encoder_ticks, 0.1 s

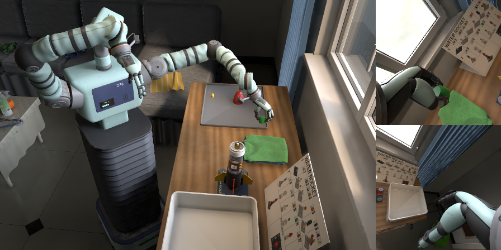R joints 149 49 -91 90 -103 105 -142, 405 -10 644, 0 0 -100, 100 0 0, 81, tips 13 -10 103, 18 89 104, 3 90 105. L joints 41 97 -40 96 88 -72 76, 486 545 312, -1 1 -100, -83 -56 1, 25, tips 12 -21 104, 18 -58 105, 3 -60 105. Torso joints 293. Base. Camera 1295 -353 1242, -66 40 -63, 54 84 -2
3743,2600,1014,3067,881,3240,431,81,13,-10,103,18,89,104,3,90,105,2517,3147,1589,3135,3044,1229,2912,25,12,-21,104,18,-58,105,3,-60,105,293,0,0,2048

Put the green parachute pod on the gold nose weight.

3742,2600,1014,3068,881,3240,431,81,13,-10,103,18,89,104,3,90,105,2569,3073,1608,3111,3080,1233,2739,10,12,-33,101,18,-50,103,3,-54,104,293,0,0,2048
